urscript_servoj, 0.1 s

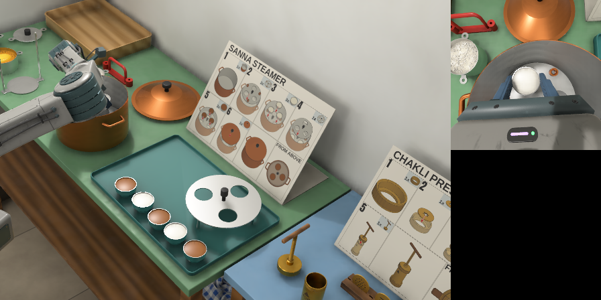R joints -134 -68 -104 105 -103 63 -99, 673 -13 80, 48 -13 -87, -27 -96 -1, 56. Torso joints 469. Camera -628 -1066 1271, 70 33 -64, 49 -87 8
servoj([-2.3410, -1.1858, -1.8214, 1.8279, -1.7919, 1.1027, -1.7224])
rq_move(125)
set_torso([0.469])

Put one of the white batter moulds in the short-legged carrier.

servoj([-2.3434, -1.1897, -1.8262, 1.8270, -1.7968, 1.1002, -1.7181])
rq_move(148)
